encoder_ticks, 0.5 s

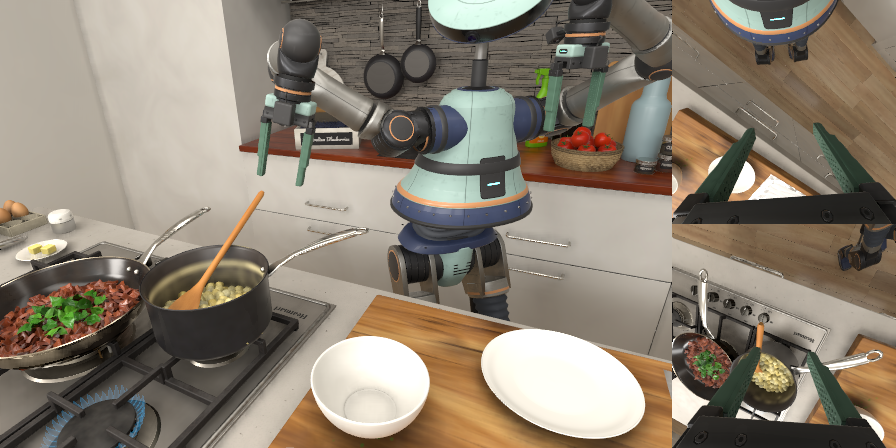R joints 27 127 -15 99 -68 103 -154, 250 -548 269, -7 -23 -97, 50 83 -23, 64. L joints 120 7 -71 78 -62 115 -97, 348 -3 325, 0 0 -100, 0 100 0, 80. Torso joints 377. Camera 998 -657 501, -88 25 -41, 29 96 -5
2357,3493,1873,3173,1269,3221,294,64,3418,2123,1237,2941,1344,3358,949,80,377

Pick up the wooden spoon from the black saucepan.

2341,3469,1802,3108,1183,3180,298,64,3418,2123,1237,2941,1344,3358,949,80,377
